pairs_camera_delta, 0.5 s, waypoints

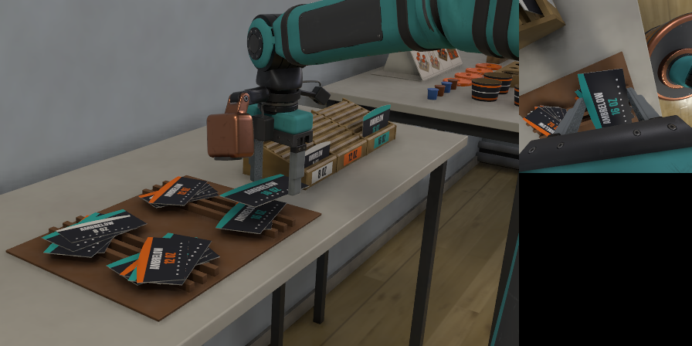R 25 12 1038, -3 94 34, 72 25 -65, 74. Camera 430, 2 -94 -34

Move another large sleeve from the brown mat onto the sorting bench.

position x=+53 y=-23 z=+7 rotation rx=-1.4 ry=+49.5 rz=+17.8 grip=-7
